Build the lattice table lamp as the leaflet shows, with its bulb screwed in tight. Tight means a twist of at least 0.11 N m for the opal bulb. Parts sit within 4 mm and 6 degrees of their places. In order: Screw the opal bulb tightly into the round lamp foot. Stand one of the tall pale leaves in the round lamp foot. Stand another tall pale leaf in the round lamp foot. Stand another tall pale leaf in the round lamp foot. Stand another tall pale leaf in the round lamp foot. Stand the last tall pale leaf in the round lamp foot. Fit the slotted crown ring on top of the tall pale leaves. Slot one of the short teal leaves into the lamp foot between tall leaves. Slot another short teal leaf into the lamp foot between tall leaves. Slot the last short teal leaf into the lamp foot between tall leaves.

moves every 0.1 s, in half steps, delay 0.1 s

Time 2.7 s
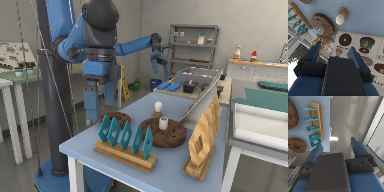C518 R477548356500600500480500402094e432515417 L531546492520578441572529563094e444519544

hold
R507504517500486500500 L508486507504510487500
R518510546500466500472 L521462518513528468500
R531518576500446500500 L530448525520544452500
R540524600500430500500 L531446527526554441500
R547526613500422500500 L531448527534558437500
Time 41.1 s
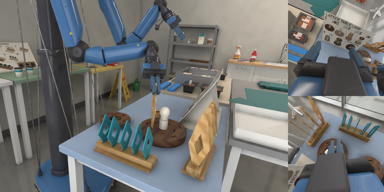C518 R518552417512570429402500483008e432518444 L559496517564576485477500403094e471512538

R500510500
R500510500
R500510500
R500510500
R498510499
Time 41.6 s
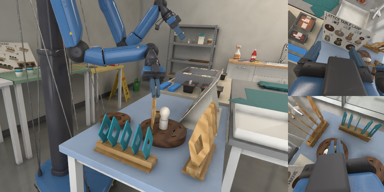C518 R518555417513570429402500483008e432518444 L559496517564576485477500403094e471512538

R497510501
R500512500
R500512500
R500508500
hold
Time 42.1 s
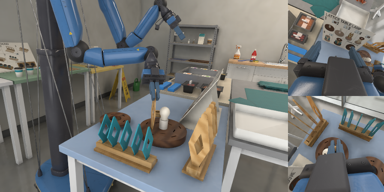C518 R518558417513570429402500483008e432518444 L559496517564576485477500403094e471512538

hold
R500502500500502500510
hold
hold
hold
hold
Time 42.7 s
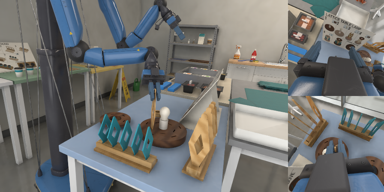C518 R518558417512570429401500484018e432518444 L559496517564576485477500403094e471512538

hold
R497490509
R493472527
R493460540
R495460540
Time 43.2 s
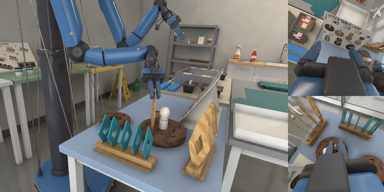C518 R517555420512570429401500483018e432518445 L559496517564576485477500403094e471512538

R501466534500498500500
R513472525500496500500
R535478514502490501500
R564482505502482501500
R590486490502466501500
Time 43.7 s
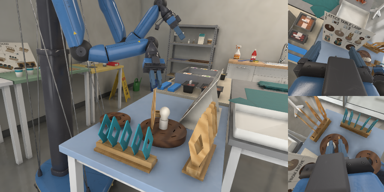C518 R522547427516570431403500478018e438516447 L559496517564576485477500403094e471512538

R609492469502444501500
R613498447502430501513
R603502427500424500500
R586502415499432497500
R569502414499454496500
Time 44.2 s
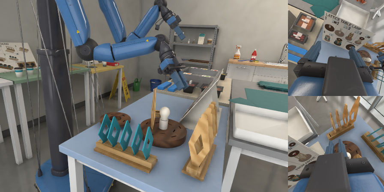C518 R550546414549571450430499429018e442515441 L560496517564576485477500403094e471512538

R554502427497472495500
R537504451497482497500
R522504472499488497500
R511500487501492498500
R504500495
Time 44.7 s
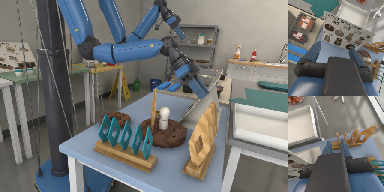C518 R562547400561569462447500415031e447513435 L560496517564576485477500403094e471512538

hold
hold
hold
hold
R513516492
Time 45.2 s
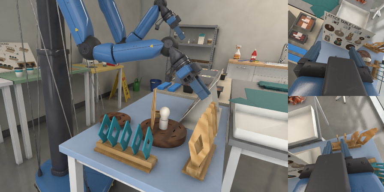C518 R562547399561569462447500415031e447513435 L559496517564576485477500403094e471512538

R527534484499500502500
R537540479
R537542477
R532536479
R524526485500500500469
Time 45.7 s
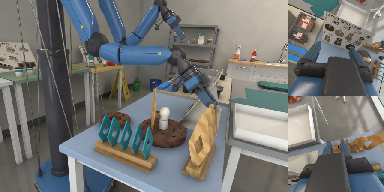C518 R571557394561570462447500415031e457508432 L560496517564576485477500403094e471512538

R511512493
hold
hold
R500498500
hold
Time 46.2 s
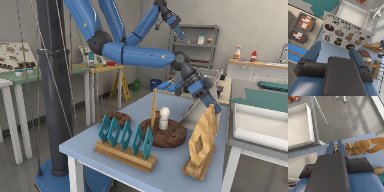C518 R572559393561570462447500415008e459507431 L559496517564576485477500403094e471512538

hold
hold
R500496500
R500478500
R497460501
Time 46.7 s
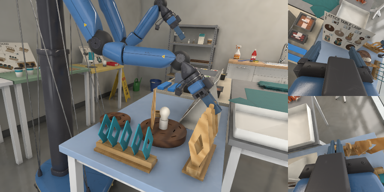C518 R573557393561570462447500415008e459507431 L560496517564576485477500403094e471512538

R494458506500502500500
R489464513500504500500
R477464532498510499500
R461462554498514499500
R447470575499514497500
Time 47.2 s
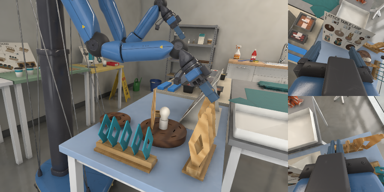C518 R567546400558569458442499418008e454510436 L560496517564576485477500403094e471512538

R437484586501512498500
R430504590500510500500
R431518586500510500500
R437524576500510500500
R444524561501510503500
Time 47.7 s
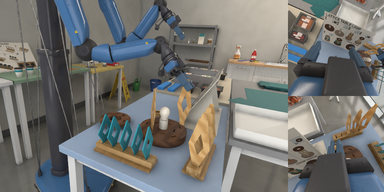C518 R549547423555569452434500425008e438516443 L559496517564576485477500403094e471512538

R458520543501510503500
R475514525500508500500
R485508512
R492504506
hold
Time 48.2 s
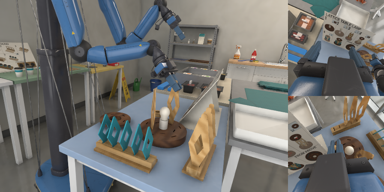C518 R543551430552569450430500428008e434517445 L559496517564576485477500403094e471512538

hold
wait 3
R497500501
R497500503
R497502503
R497506501
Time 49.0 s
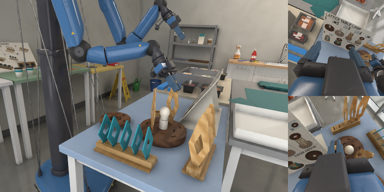C518 R542551431552569450430500428008e434518445 L559496517564576485477500403094e471512538

R497510501
R497510501
R500510500
R500510500
R500510500
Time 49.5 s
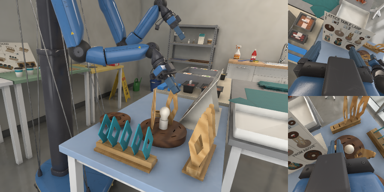C518 R542554431552569450430500428008e433518445 L559496517564576485477500403094e471512538

R500510500
R500510500
R500510500
R500510500
R500510500
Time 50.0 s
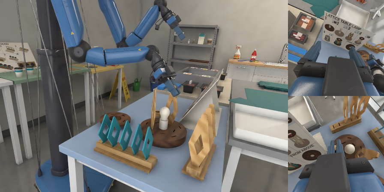C518 R542557431552569450430500428008e433518445 L559496517564576485477500403094e471512538

R498510499
R498506499
hold
R500502500
hold
R500502500500502500510
hold
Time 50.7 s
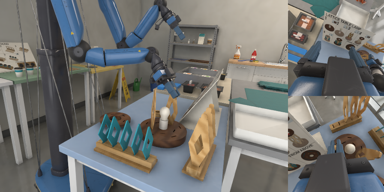C518 R542558431552569450430500429008e433518445 L559496517564576485477500403094e471512538

hold
hold
R499498502
R488484511
R475466523
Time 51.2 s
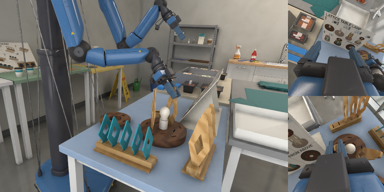C518 R542558431551569449430500429018e433518445 L560496517564576485477500403094e471512538

R472460526
R473464523
R479470512501498503500
R484470497
R487466470503496503500
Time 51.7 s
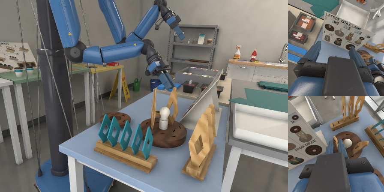C518 R535549436551570450430500428018e428519445 L559496517564576485477500403094e471512538

R489458444504492506500
R496460417506490508500
R507466399508490509513
R521482389508488509500
R536500388508488509500
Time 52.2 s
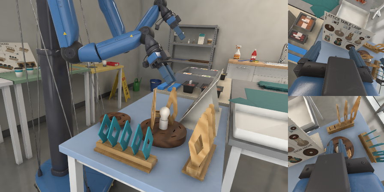C518 R534539416550576459437500423019e430518440 L559496517564576485477500403094e471512538

R545514391506490508500
R550522396504492508500
R548524407503492505500
R544520418503492505500
R533516439503494505500
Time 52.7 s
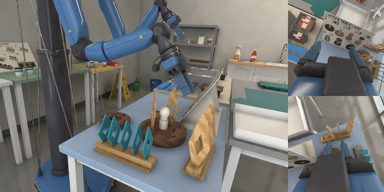C518 R547544387548581467444500417031e446513430 L560496517564576485477500403094e471512538

R523514463503496503500
R512510483501496503500
R506504494
hold
R500500500
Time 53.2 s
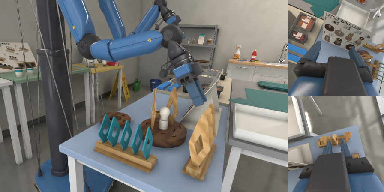C518 R551547380547583471447500415031e450511426 L559496517564576485477500403094e471512538

hold
hold
R511520493
R523540487
R529548482501500498500
R529550482
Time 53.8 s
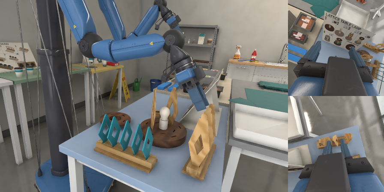C518 R555552378547583470447500415031e454509425 L559496517564576485477500403094e471512538

R524544485
R518532489500500500469
R510514495
hold
R500498500
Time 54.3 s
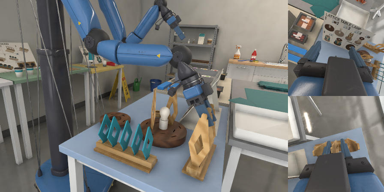C518 R560561374548583471447500415031e458506422 L560496517564576485477500403094e471512538

hold
hold
hold
hold
R500496500
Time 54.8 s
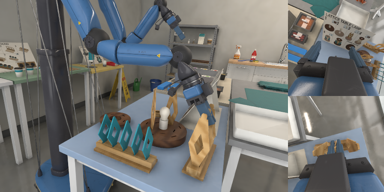C518 R560561374548583471447500415008e458506422 L559496517564576485477500403094e471512538

R500478500
R497458501500498500500
R493456508500494500500
R485464518500484500500
R468462538499466502500
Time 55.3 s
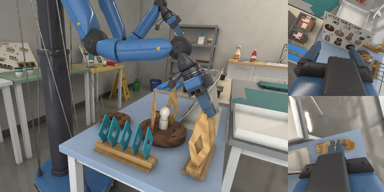C518 R558553376549583474453500412008e455508423 L560496517564576485477500403094e471512538

R451450557501450503500
R439442574501440503500
R436438584501438503500
R440438590501444503500
R447438594501454503500
